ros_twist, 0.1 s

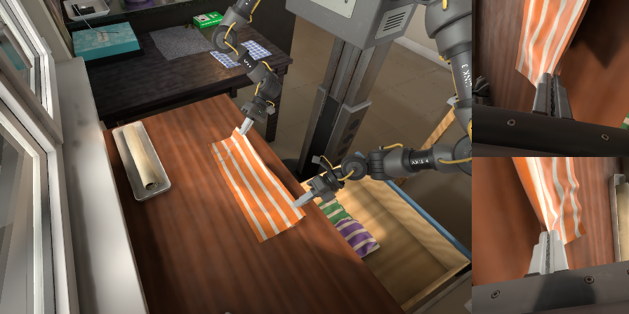R 368 -65 850, 72 21 -66, 67 -2 74, 2. L 386 316 849, 72 -18 -67, -68 3 -74, 2. Camera 783 602 1606, -32 -57 -76, -86 51 -1

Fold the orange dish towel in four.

right_twist: {linear: {x: -0.059, y: -0.002, z: -0.046}, angular: {x: 0.05, y: -0.07, z: 0.01}}
right_gripper: {position: 0.000}
left_twist: {linear: {x: -0.056, y: 0.000, z: -0.045}, angular: {x: -0.02, y: -0.19, z: -0.01}}
left_gripper: {position: 0.002}
